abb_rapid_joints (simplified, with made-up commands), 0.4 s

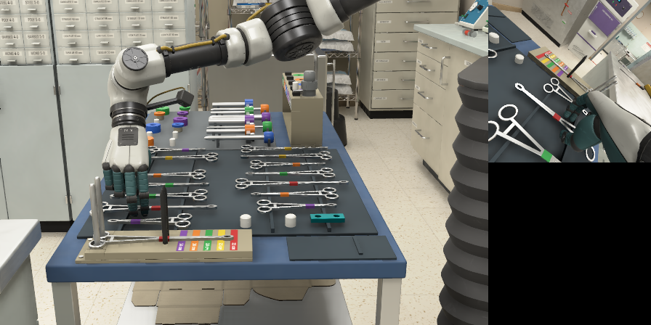R joints 17 58 49 91 -72 -77, 371 -622 24, 0 1 -100, 82 57 0, 24, tips 15 28 125, 24 66 125, 6 66 125, -10 40 66, -22 39 59. Torso joints 425. Base. Camera 1156 48 426, -82 -48 -31, -50 87 -1
MoveAbsJ [17.4,58.1,48.7,90.8,-72.4,-76.9], v10, fine, tool0;
g_MoveTo 23.6;
Set_thumb [15.0,27.5,124.6];
Set_index [23.7,66.0,125.1];
Set_middle [6.3,66.4,125.3];
Set_ring [-9.7,40.4,66.0];
Set_little [-21.7,39.5,59.3];
Set_torso [425.0];
Set_base [0.0,0.0,0.0];

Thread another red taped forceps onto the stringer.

MoveAbsJ [18.0,57.7,48.0,90.3,-72.5,-77.4], v10, fine, tool0;
g_MoveTo 23.7;
Set_thumb [15.0,27.2,124.6];
Set_index [23.7,66.3,125.0];
Set_middle [6.3,67.2,125.1];
Set_ring [-9.7,40.4,66.2];
Set_little [-21.5,39.5,59.4];
Set_base [-0.2,0.0,0.0];
